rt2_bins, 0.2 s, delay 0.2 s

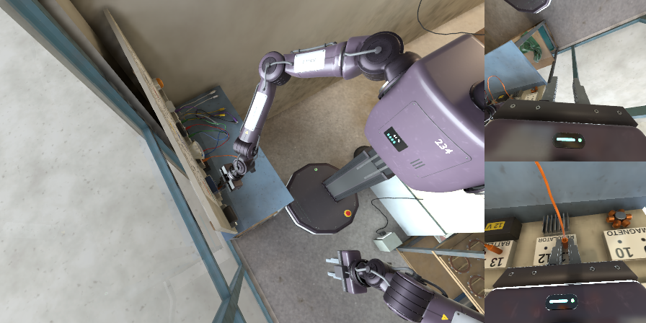R 590 -273 108, 58 -5 -82, 7 100 -1, 11. L 406 198 284, 26 -14 -96, 48 88 0, 30. Base. Camera 585 -15 1125, -13 -29 -95, -86 51 -4

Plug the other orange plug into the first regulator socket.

0 128 127 128 128 124 135 255 128 128 128 128 128 128 186 128 128 128
